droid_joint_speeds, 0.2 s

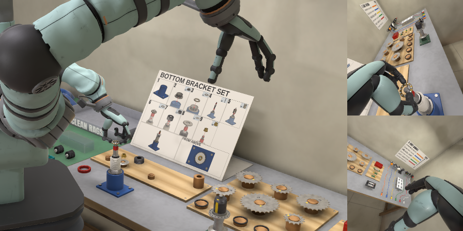R joints 49 131 -22 105 150 -87 38, 330 -430 588, 0 0 -100, 100 0 0, 81, tips 13 -10 103, 18 89 104, 3 90 105. L joints 20 86 -45 115 101 -35 3, 366 306 156, -12 -19 -97, -83 56 -1, 12, tips 14 -22 91, 15 -56 92, 5 -37 55. Torso joints 373. Base. Camera -165 -1240 858, 40 85 -35, 91 -41 5

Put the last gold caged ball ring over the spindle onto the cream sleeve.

[0.00, 0.00, 0.00, 0.00, 0.00, 0.00, 0.00, 0.00, 0.000, 0.000, 0.000, 0.000, 0.000, 0.000, 0.000, 0.000, 0.000, -0.06, -0.12, -0.05, -0.10, -0.10, 0.06, -0.07, 1.00, 0.000, 0.000, 0.000, 0.000, 0.000, 0.000, 0.000, 0.000, 0.000, 0.000, 0.000, 0.000, 0.00]
